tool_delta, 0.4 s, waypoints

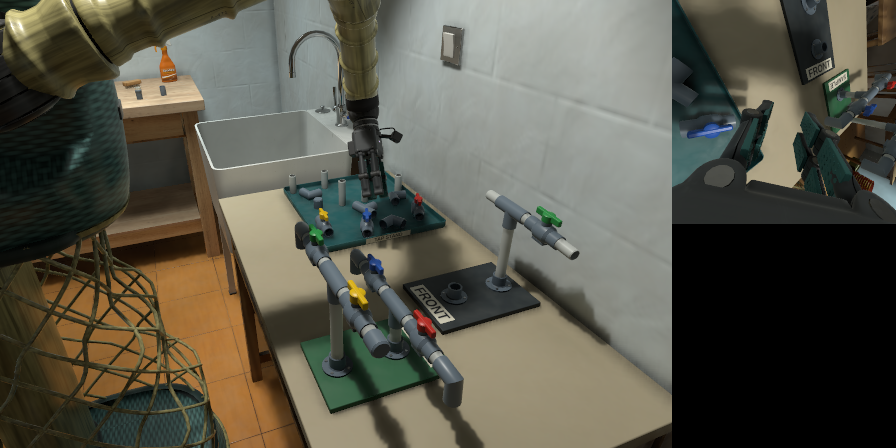R 85 492 1064, 11 81 -58, -31 -52 -79, 39. Base. Camera 653, -1 48 88, 100 2 0

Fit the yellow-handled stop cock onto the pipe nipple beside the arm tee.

R438482495518475543500 B500500500
